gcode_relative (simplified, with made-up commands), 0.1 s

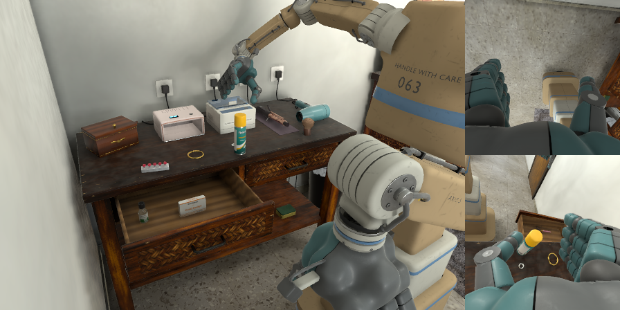R 286 -602 401, 50 77 -41, 83 -28 48, 84, tips 0 -56 181, 43 53 184, 14 53 184, -14 53 184, -43 53 184. L 654 241 333, 0 0 -100, 0 -100 0, 156, tips 0 97 180, 43 -93 183, 14 -93 183, -14 -93 183, -43 -93 183. Camera 935 413 783, -45 -75 -48, -86 51 0

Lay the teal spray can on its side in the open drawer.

T1 G91 G1 X-5.2 Y-0.8 Z-5.6 A2.1 B0.5 C-3.1 S84.3
